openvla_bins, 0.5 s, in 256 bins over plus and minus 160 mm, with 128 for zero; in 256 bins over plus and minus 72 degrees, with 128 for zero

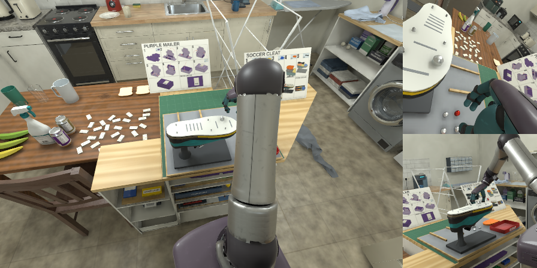R 146 -110 849, 0 65 76, -96 -22 19, 28, tips 14 25 124, 23 68 125, 6 68 126, -10 41 66, -22 39 60. Base. Camera 754, 0 -65 -76

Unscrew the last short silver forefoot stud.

116 118 88 127 185 193 74 128 128 128 128 128 128 128 128 128 128 128 128 128 128 128 128 128 128
